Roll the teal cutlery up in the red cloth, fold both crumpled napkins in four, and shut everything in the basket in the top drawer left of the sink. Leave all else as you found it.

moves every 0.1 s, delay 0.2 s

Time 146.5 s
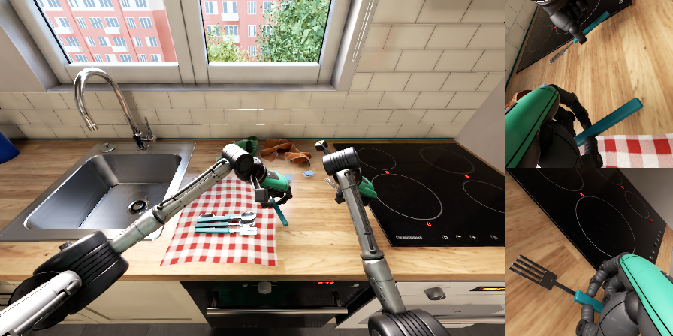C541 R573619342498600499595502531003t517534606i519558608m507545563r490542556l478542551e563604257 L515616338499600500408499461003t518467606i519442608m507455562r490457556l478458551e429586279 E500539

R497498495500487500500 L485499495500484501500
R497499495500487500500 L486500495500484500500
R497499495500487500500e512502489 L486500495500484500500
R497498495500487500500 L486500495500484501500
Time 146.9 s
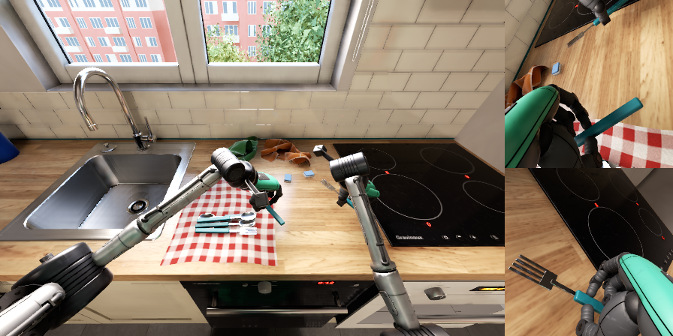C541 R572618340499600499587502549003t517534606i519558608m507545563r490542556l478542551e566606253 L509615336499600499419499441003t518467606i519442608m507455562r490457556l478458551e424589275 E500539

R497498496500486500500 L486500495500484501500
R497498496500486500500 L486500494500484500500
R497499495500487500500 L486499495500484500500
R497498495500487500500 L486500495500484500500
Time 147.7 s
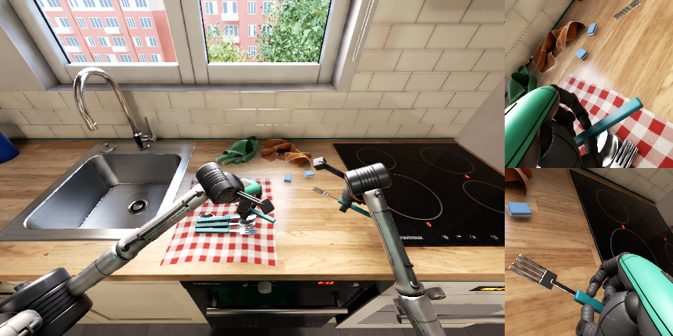C541 R569617336499600498562502578003t518534606i519558608m507545563r490542556l478542551e574606244 L497615331500600499454499411003t518467606i519442608m507455562r490457556l478458551e418593266 E500539

R497499496501487500500 L486500495500484500500e497502494
R496499495500486501500 L485500495499484500500
R495498495500486501500 L486500495500486501500
R495499495500486500500 L487503494500487501500
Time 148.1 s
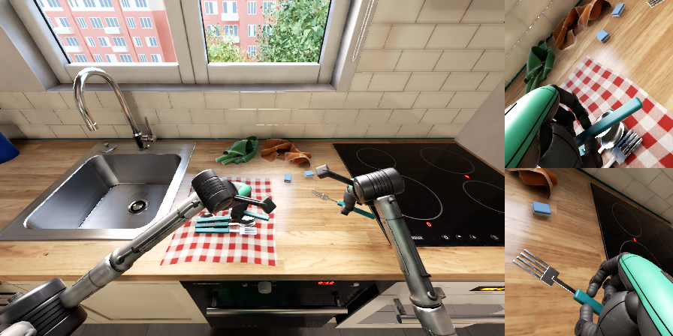C541 R568617334500600499547501589003t519533607i519558608m507545563r490542556l478542551e578606240 L492615329500600499475499403003t518467606i519442608m507455562r490457556l478458551e417595263 E500539

R493500495500485500500 L488505494500490501500
R491499495500484500500 L488506494500492500500
R491499495500486500500 L489508495500494500500
R492500496500488500500 L491510496499496500500
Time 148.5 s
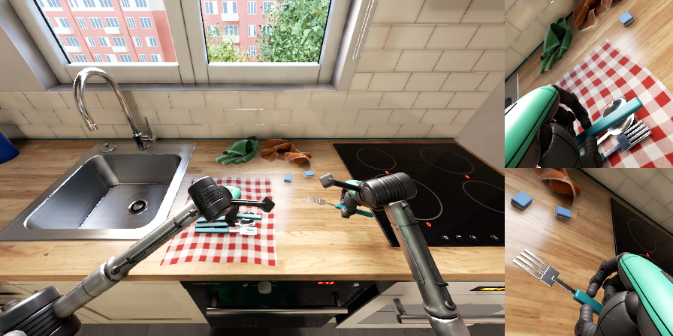C541 R566616333500600499528501596003t519533607i519558608m507545563r490542556l478542551e581606237 L486616327500600499493499400003t518467606i519442608m507455562r490457556l478458551e416596260 E500539

R494500497500491500500 L494511497499497501500
R497500499500494500500 L497511498
L499510499
R500500500 L500507500
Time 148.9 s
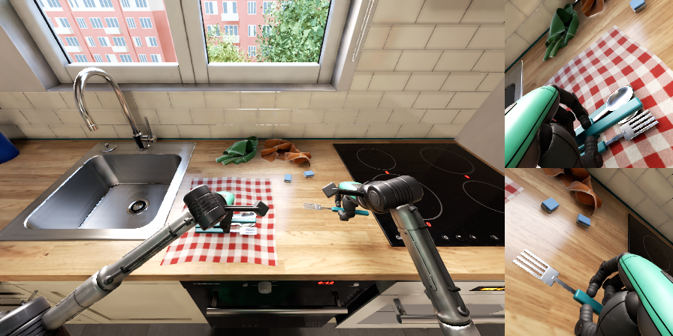C541 R563616331500600499510501599003t519533607i519558608m507545563r490542556l478542551e584605235 L482620325500600498500498400003t518467606i519442608m507455562r490457556l478458551e414597256 E500539

L500503500
hold
hold
hold
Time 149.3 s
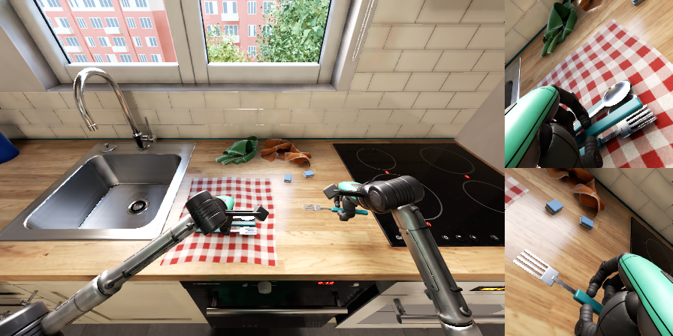C541 R562616331500600499508501600003t519533607i519558608m507545563r490542556l478542551e584605235 L482623325500600498501498400003t518467606i519442608m507455562r490457556l478458551e414597255 E500539

L500501500
hold
L499503500
L499504500
L500505500
L500505499
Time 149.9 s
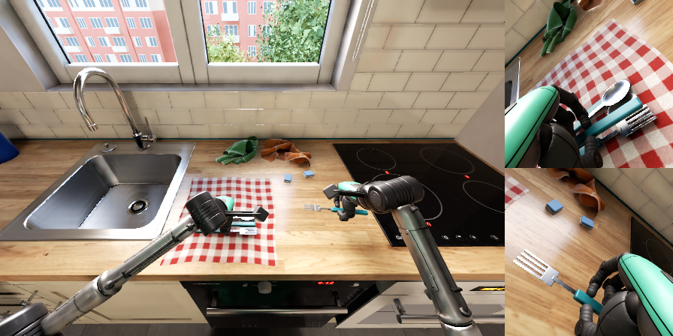C541 R562616331500600499508501600003t519533607i519558608m507545563r490542556l478542551e584605235 L482624325500600498501498400003t518467606i519442608m507455562r490457556l478458551e413597255 E500539

L500505499
L500505500
L500504500
L500499500
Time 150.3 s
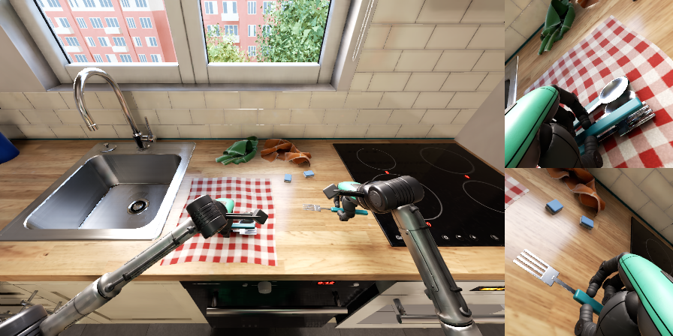C541 R562616331500600499508501600003t519533607i519558608m507545563r490542556l478542551e584605235 L482626325500600498501498400003t518467606i519442608m507455562r490457556l478458551e413598254 E500539

hold
hold
hold
hold
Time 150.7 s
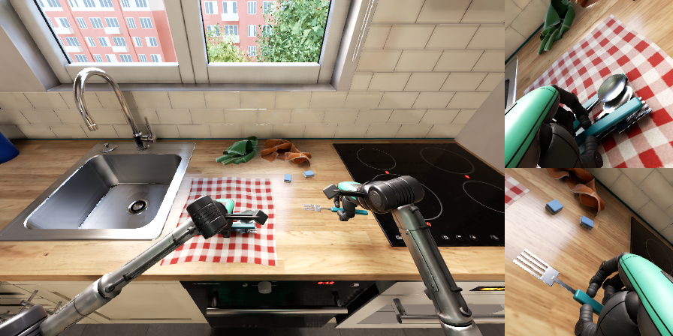C541 R562616331500600499508501600003t519533607i519558608m507545563r490542556l478542551e584605235 L482626325500600498501498400003t518467606i519442608m507455562r490457556l478458551e413598254 E500539

hold
hold
Lt501496498i500505497
L500499500t500499500i500501500
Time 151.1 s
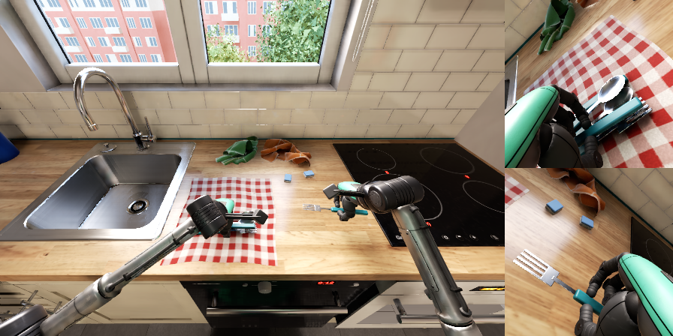C541 R562616331500600499508501600003t519533607i519558608m507545563r490542556l478542551e584605235 L482626325500600498501498400003t518467606i519442608m507455562r490457556l478458551e413598254 E500539

L500498499t500501500i500499500
Lt500502500i501498500
L500499500t500503500i500498500
Lt500503500i500497500
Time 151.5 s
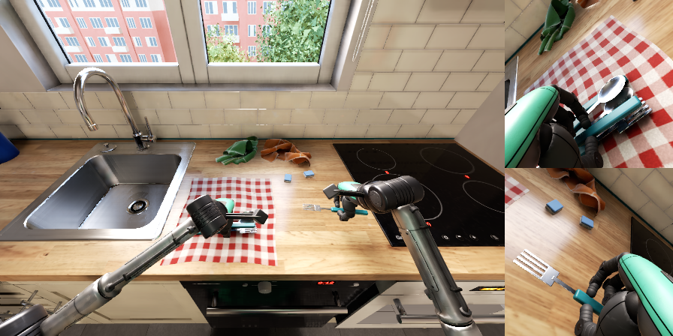C541 R562616331500600499508501600003t519533607i519558608m507545563r490542556l478542551e584605235 L482625325500600498501498400005t519468607i519441609m507455562r490457556l478458551e413598254 E500539

Lt499506500i499493500m500501504r500501502l500501502
Lt499503500m500501506r500502506l501503503
Li498496500m500500506r500501504l501502505
Lm499500506r500503504l500501503
